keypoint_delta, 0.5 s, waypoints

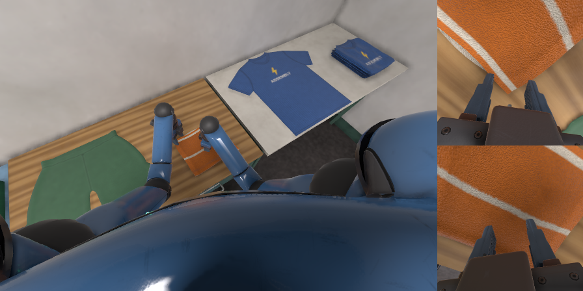R -50 727 351, -6 99 11, 32 -8 94, 47. L -219 743 397, 3 100 -4, -32 -3 -95, 48. Base. Camera 959, 0 90 43, 100 0 0

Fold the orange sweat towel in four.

R459523406455492539516499498 L506512496463502529525498487 B500500500
